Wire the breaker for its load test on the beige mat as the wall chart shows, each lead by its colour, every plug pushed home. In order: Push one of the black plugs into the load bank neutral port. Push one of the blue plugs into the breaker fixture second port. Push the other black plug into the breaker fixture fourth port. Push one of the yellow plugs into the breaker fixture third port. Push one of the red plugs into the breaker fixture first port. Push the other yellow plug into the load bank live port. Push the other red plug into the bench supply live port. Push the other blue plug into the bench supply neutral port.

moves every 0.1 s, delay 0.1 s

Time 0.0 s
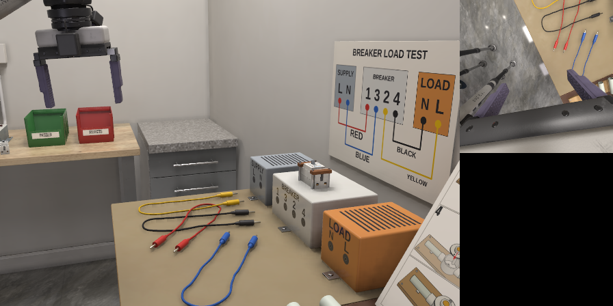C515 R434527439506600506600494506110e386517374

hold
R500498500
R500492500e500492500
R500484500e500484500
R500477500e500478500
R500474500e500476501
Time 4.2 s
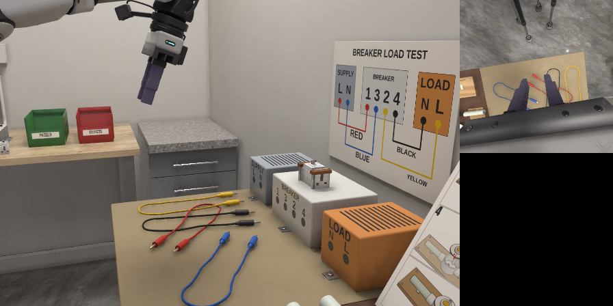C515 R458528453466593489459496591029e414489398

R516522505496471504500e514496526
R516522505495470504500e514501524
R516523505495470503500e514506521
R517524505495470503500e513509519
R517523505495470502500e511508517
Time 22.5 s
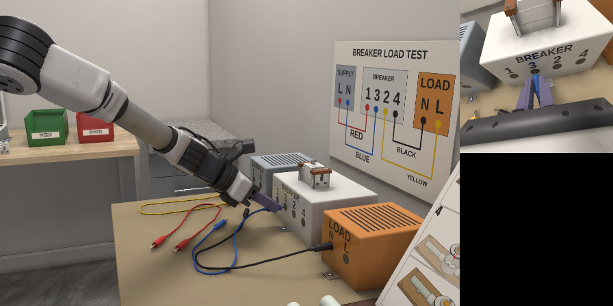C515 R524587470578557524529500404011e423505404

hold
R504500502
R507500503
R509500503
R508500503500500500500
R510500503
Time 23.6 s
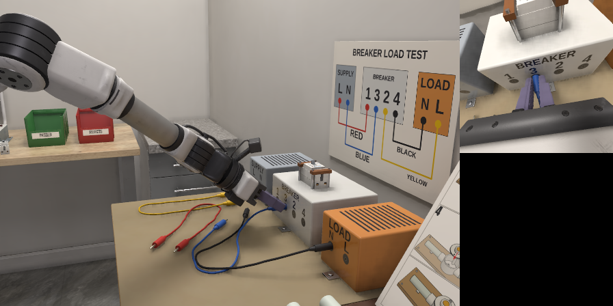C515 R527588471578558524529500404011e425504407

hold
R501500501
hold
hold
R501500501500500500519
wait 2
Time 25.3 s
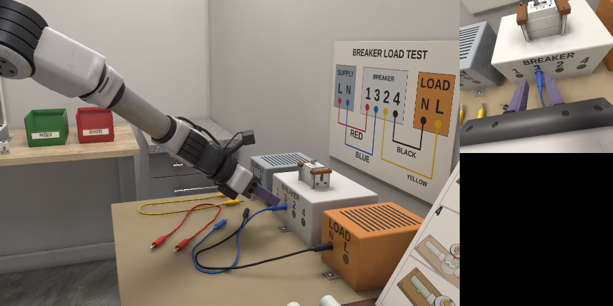C515 R521582471574559532539500408030e421498403

R482494505499473503500
R483498505498472503500
R484502506498472503500
R485505507497472503500
R487509508497472502500e509516504
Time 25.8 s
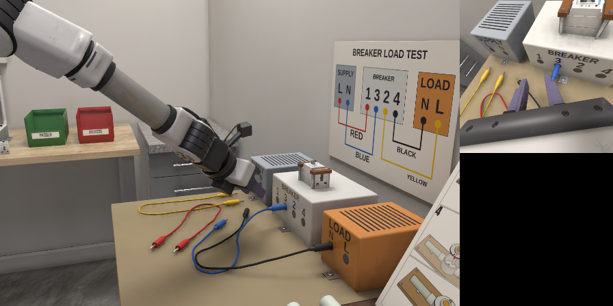C515 R513580473552563558574500433030e418491403

R489511507497473502500e510525501
R492513505498477502500e510530500
R495510505498482501500e509525503
R496508503499487500500e506518503
R498504502499493500500e503511501
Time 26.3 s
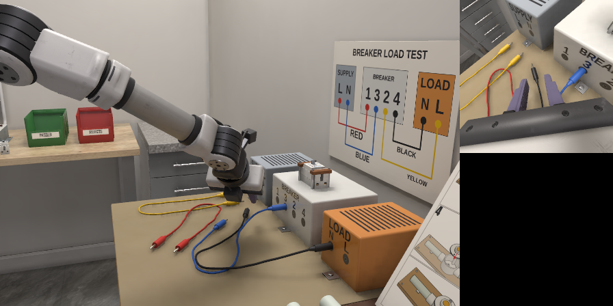C515 R507585476518568571597500475030e423502404

hold
hold
hold
R501504506500499500500
R502509513
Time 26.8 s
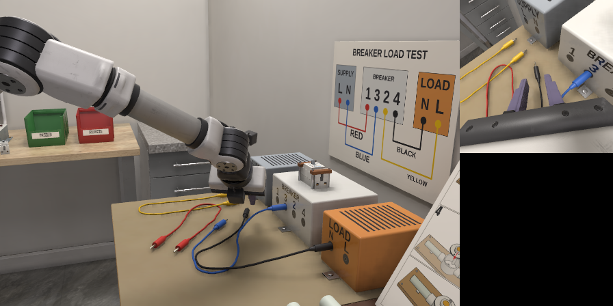C515 R507586477514568572598500481030e424505404

R504516520500499500500
R504520523500499500500
R503521518
R502518510
R501512504
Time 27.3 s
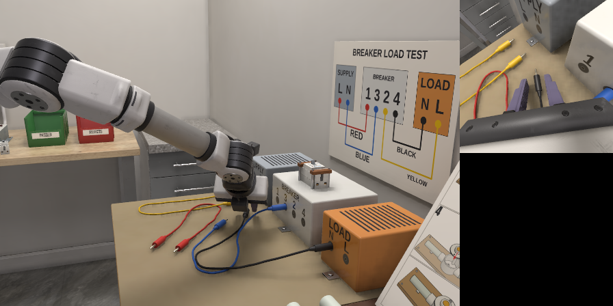C515 R508595486512568572599500483030e428512411

R500506502
hold
R500501500
R500501500500500500470
hold
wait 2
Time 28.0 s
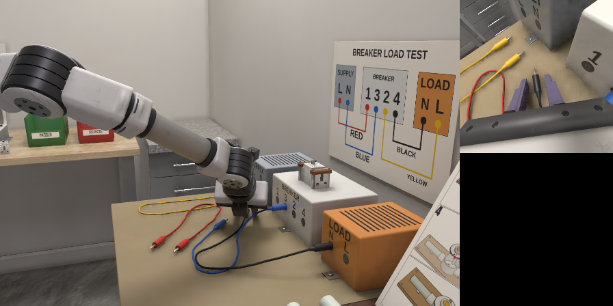C515 R508597487512568572599500483030e429515411

hold
hold
hold
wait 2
Re497512492
R499501501e495522486
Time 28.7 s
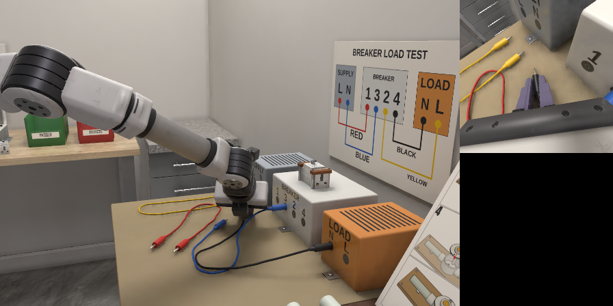C515 R508597487513568572599500483011e429515411

Re495525487
R500501501
Re495529490
R500501502e491542486
Re492539490
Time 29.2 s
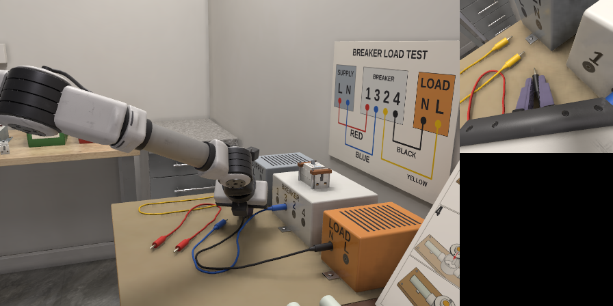C515 R508597487512568572599500484011e426525406

Re494532496
R500501501e493532498
Re493534501
R500501502500499500500e492534504
R500500502e494532507
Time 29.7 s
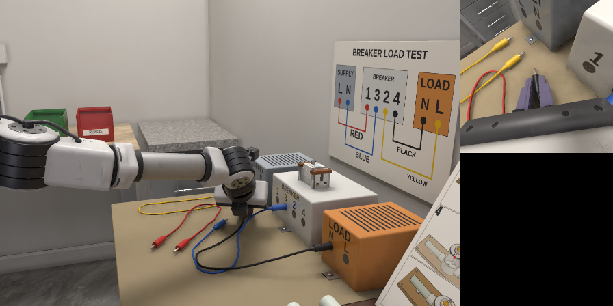C515 R508597486513568572599500483011e422543403

R500497501500500500500e495520504
R500491499500502500500
R500480493500507500500
R500473486500513500500
R501470476500520500500
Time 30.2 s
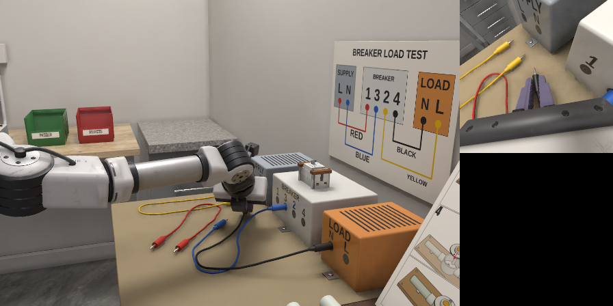C515 R508594486515568571598500479011e419550402

R502471467501524500500
R503477458501527500500
R504486453500529500500
R508496452500530501500
R512503454500530501500e485485483
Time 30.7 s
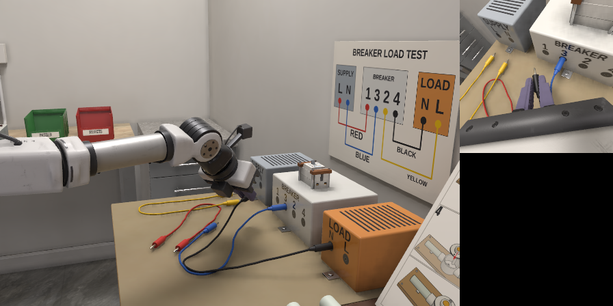C515 R510581467545568558579500439011e407539384

R517508460500529500500
R522512467500528500500
R525513478500524500500
R525513488499519500500
R521509496499512500500
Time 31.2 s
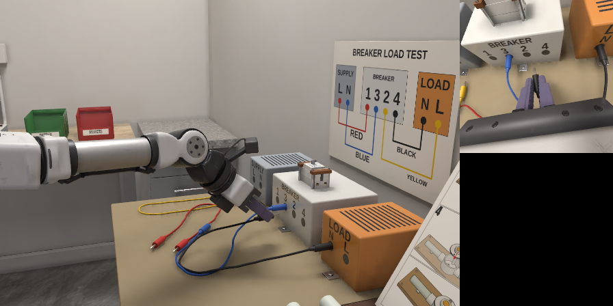C515 R519585448567568530541501409011e405536381

R516506500500506500500
R510503501500503500500
R506501501
hold
hold
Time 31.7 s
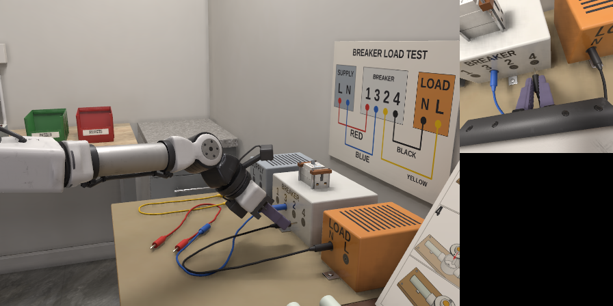C515 R526588447570568521529500404011e410538386

R500500500
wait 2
R502500500
R504500499
R506499500
R506499501
R505500502
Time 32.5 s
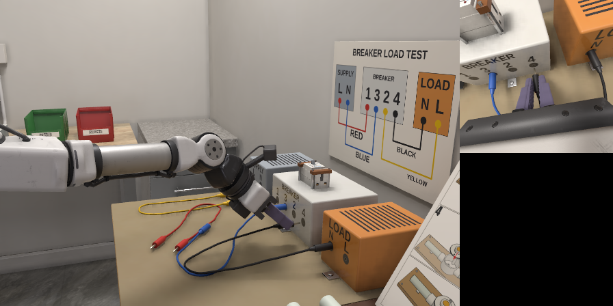C515 R528588447570568521529500404011e411538387

R505500501
R505500502
R504500501
hold
R502500501
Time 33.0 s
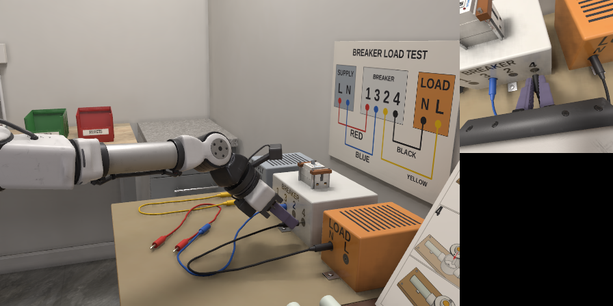C515 R530588448570568521529500404011e413538389

hold
hold
R504500501
R507500502
R509500503
R508500503
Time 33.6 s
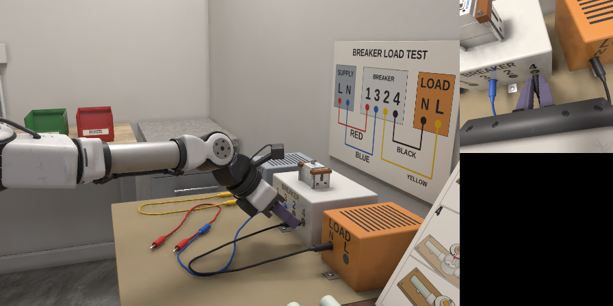C515 R532588448570569521529500404011e414538390

R510500503
R511500503
R508500502
R507500502
R504500501
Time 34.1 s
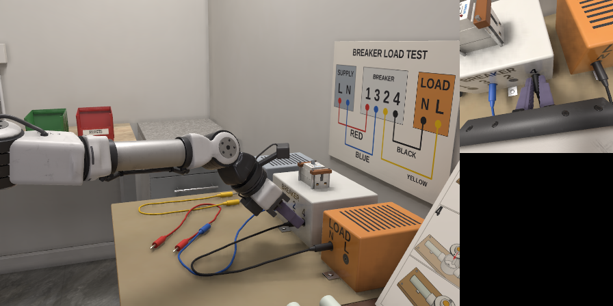C515 R533588449569570521529500404011e415538392

R501500500
R500500500
hold
hold
R501500500500500499519
hold
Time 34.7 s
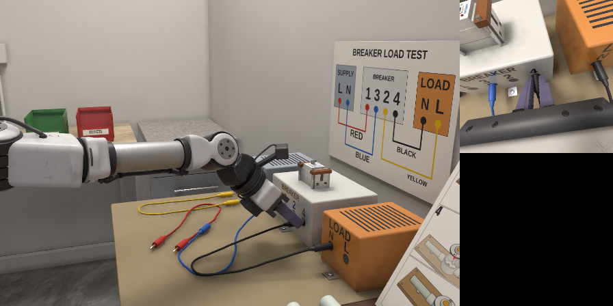C515 R533588449570569521529500404011e415538391

hold
R501499500500500500500
R500500500
hold
R499500500
R496497501
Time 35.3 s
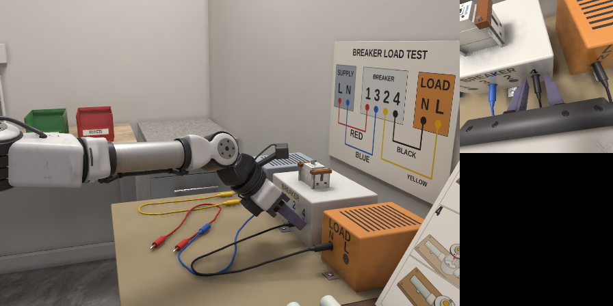C515 R533587449570568521529500404030e415538391

R492493503
R483488509500500499500
R474485516501501499500
R466485525501501498500
R462486534501501498500e492501492
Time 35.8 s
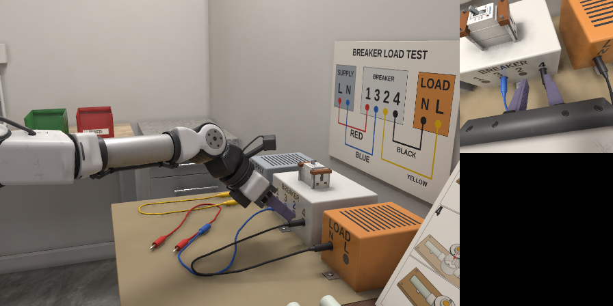C515 R526583452571567521529500404030e412537387

R461491541501500498500e497505498
R462495545501501497500e502508504
R463500548501501497500e506514510
R465502549501501497500
R467507548501501497500
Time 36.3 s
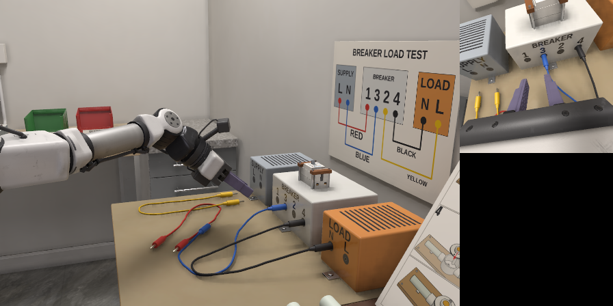C515 R507579474575563521527500404030e411541387

R470510546500501497500
R476512541500500497500e512517523
R482512533501500497500e509514520
R489511521501501498500
R495508511501501498500
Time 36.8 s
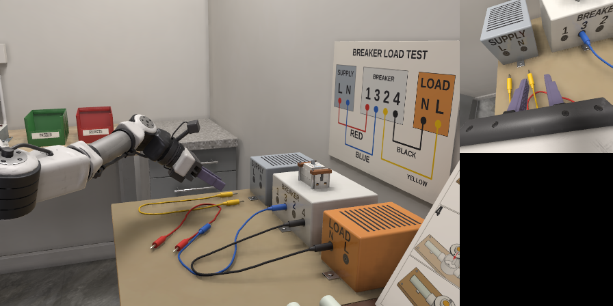C515 R493583494578559521526500404030e416551398

R499505504
hold
hold
R506504502500498500500
R513508505500495500500
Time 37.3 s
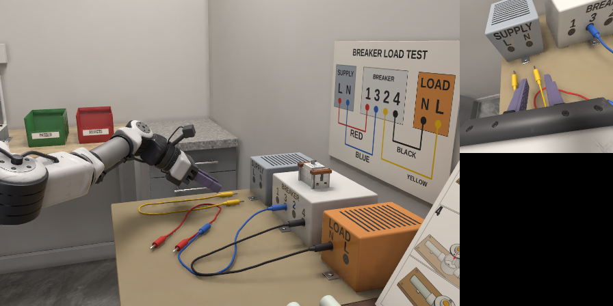C515 R491586499579557521525500403030e417553400

R520516507500493500500
R523520507500493500500
R518521505500495500500
R510517503500497500500
R504512502
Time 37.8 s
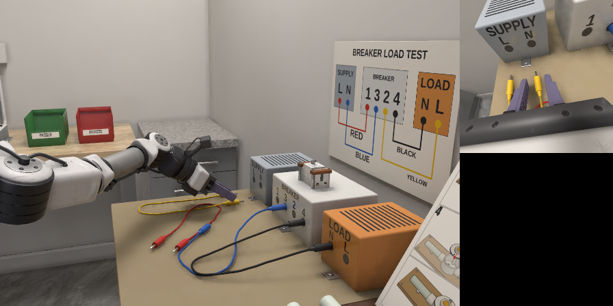C515 R501594502577557528535500406030e418554403

R501507501
Re501498500
hold
hold
R500501499500500500470
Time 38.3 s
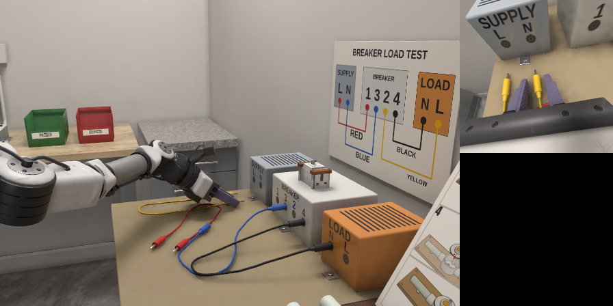C515 R502597502577557529536500407030e418555404

hold
hold
hold
hold
hold
hold
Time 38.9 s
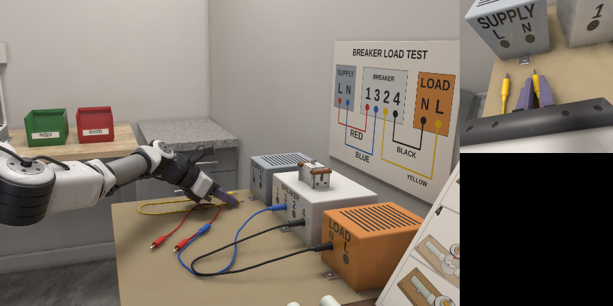C515 R502597502577557529536500407011e418555404

hold
hold
R500501501
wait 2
R500496500
R500489499
R500476495
R500466491500501501500
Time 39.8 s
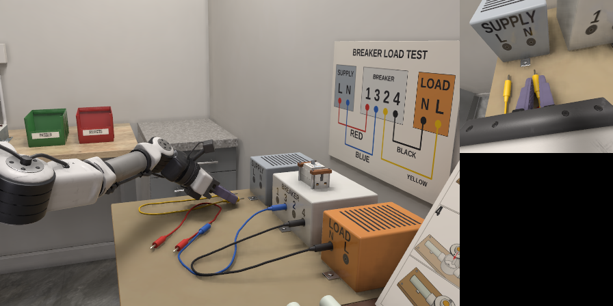C515 R502594502577557529536500407011e418554403

R500458482e500473485
R502456473500501500500e495469478
R504460462500502500500
R507470455
R510484450500501500500
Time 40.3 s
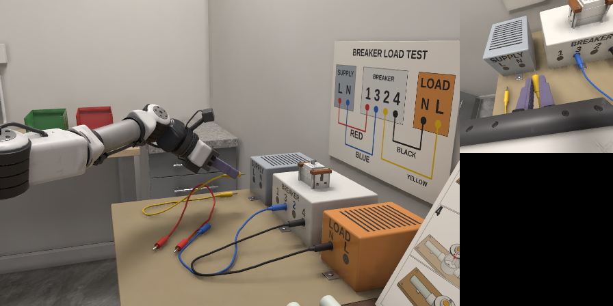C515 R502573488577558527533500406011e416541394

R514496447500502500500e476491472
R519508449e480495479
R523518455500502500500e485501486
R525527465
R525529475500502500500
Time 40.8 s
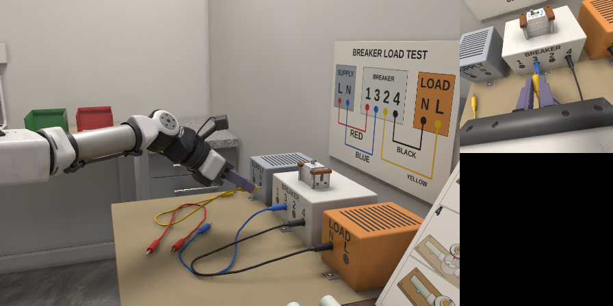C515 R511576463578558525531500405011e405537381

R522527487
R519521495
R515514500
R511508502
R507504502
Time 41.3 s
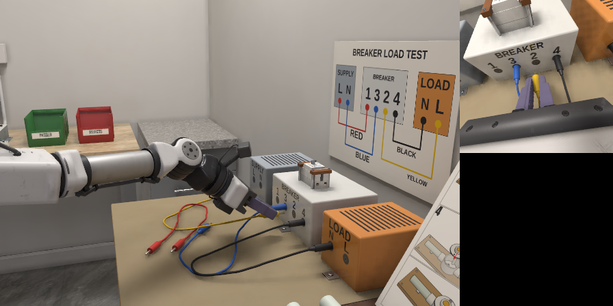C515 R522587458578558524530500405011e407543385

R504501501
hold
hold
R500500500
hold
R501500500
